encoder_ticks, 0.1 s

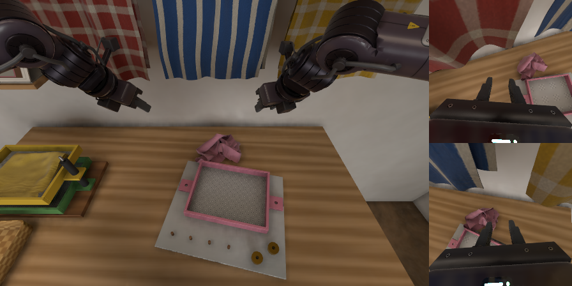R joints 126 45 -113 109 -61 -2 -41, 584 -151 265, 56 16 -81, 26 -96 0, 35. L joints 115 60 -97 108 -68 2 -63, 574 208 276, 52 -24 -82, -42 -91 0, 35. Torso joints 684. Base. Head 0 47. Camera 136 -3 594, 68 0 -73, 0 -100 0
3481,2564,768,3290,1351,2025,1586,35,3360,2731,944,3282,1272,2065,1327,35,684,0,0,2048,2047,2582

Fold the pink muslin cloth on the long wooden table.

3481,2562,768,3291,1350,2024,1588,35,3360,2734,944,3283,1273,2066,1325,35,684,5,-21,2048,2048,2583
